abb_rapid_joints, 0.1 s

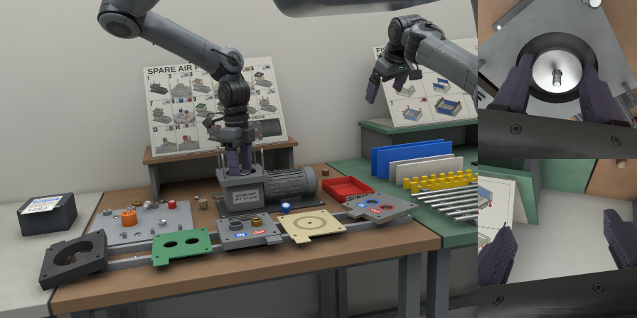R joints -19 2 4 137 -1 -81 -15, 416 -288 1135, 60 -8 -79, -17 96 -23, 94. L joints 74 34 -112 102 -62 -20 18, 384 165 972, 0 0 -100, 67 -74 0, 51. Torso joints 644. Base. Camera -651 367 1268, 95 -18 -24, -21 -97 -9
T_ROB_R: MoveAbsJ [-19.1,2.2,4.4,137.4,-1.4,-81.1,-15.3], vmax, fine, tool0;
T_ROB_R: g_MoveTo 94.0;
T_ROB_L: MoveAbsJ [73.5,33.8,-112.1,102.3,-61.6,-19.8,18.4], vmax, fine, tool0;
T_ROB_L: g_MoveTo 50.6;
Set_torso [644.2];
Set_base [0.0,0.0,0.0];

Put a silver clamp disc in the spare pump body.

T_ROB_L: g_MoveTo 65.6;
